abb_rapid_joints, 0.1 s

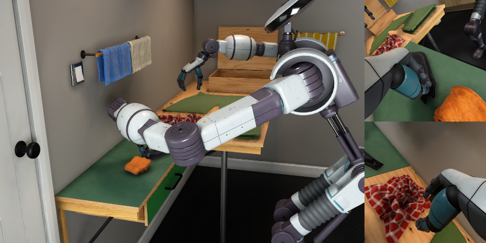R joints 101 84 -65 109 90 -59 0, 675 -465 981, -1 0 -100, 91 42 -1, 60, tips 21 17 153, 30 98 154, 6 98 154. L joints 96 40 -68 85 106 -83 -75, 726 128 812, 0 0 -100, 42 91 0, 0, tips 18 -51 152, 30 -60 154, 5 -69 155. Torso joints 376. Base. Camera 105 1658 1491, 27 -91 -31, -96 -28 -2
T_ROB_R: MoveAbsJ [101.0,83.8,-64.8,109.0,89.8,-58.8,-0.4], vmax, fine, tool0;
T_ROB_R: g_MoveTo 60.4;
T_ROB_R: Set_thumb [21.3,17.2,153.2];
T_ROB_R: Set_index [29.7,97.9,154.2];
T_ROB_R: Set_middle [6.1,98.2,154.1];
T_ROB_L: MoveAbsJ [95.9,39.7,-68.1,85.4,106.0,-82.5,-74.8], vmax, fine, tool0;
T_ROB_L: g_MoveTo 0.0;
T_ROB_L: Set_thumb [18.3,-51.0,152.2];
T_ROB_L: Set_index [30.4,-60.0,153.7];
T_ROB_L: Set_middle [4.8,-68.9,154.7];
Set_torso [376.4];
Set_base [0.0,0.0,0.0];

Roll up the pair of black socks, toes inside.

T_ROB_R: g_MoveTo 60.2;
T_ROB_R: Set_thumb [21.4,17.0,153.0];
T_ROB_R: Set_index [29.4,98.1,154.2];
T_ROB_R: Set_middle [6.1,98.0,154.1];
T_ROB_L: g_MoveTo 40.2;
T_ROB_L: Set_thumb [21.3,-23.0,153.2];
T_ROB_L: Set_index [31.4,-89.0,154.7];
T_ROB_L: Set_middle [5.8,-85.9,153.7];
Set_base [0.0,-0.2,0.0];
